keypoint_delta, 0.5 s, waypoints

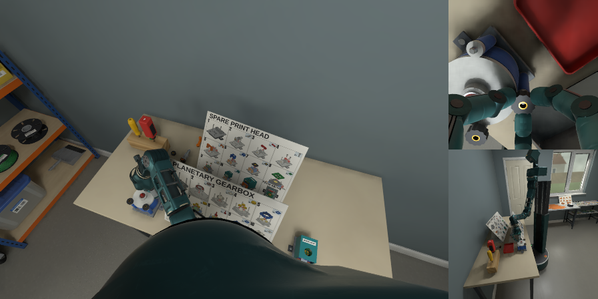R -283 767 326, 0 100 -1, 100 0 2, 18, tips 0 -18 152, 15 9 152, -15 9 152. Base. Camera 861, 0 82 57, 100 0 0

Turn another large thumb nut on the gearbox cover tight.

R500498500506501511494500489t500526485i468482475m533481475 B500500500
